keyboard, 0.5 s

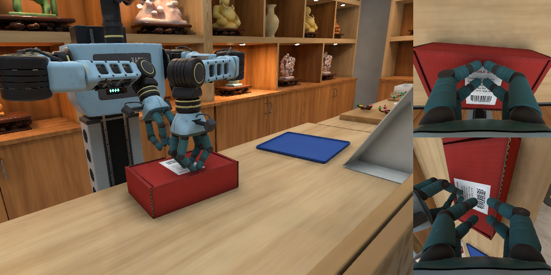R -118 222 725, 35 83 -44, -51 56 65, 14, tips 18 -15 131, 19 16 131, -19 15 131, -19 -15 131. L -47 254 633, 0 100 -1, -78 -1 -62, 2, tips 18 10 128, 19 -8 128, -19 -9 129, -19 9 129. Base. Camera 342, -1 28 96, 100 4 0

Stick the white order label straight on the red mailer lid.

R> a23 r28 w2 i3 e3 j3 z16 thumb 0 -8 0 index 0 8 1 middle 0 8 0 ring 0 -8 0 L> a1 r14 z9 middle 0 -1 0 ring 0 2 0
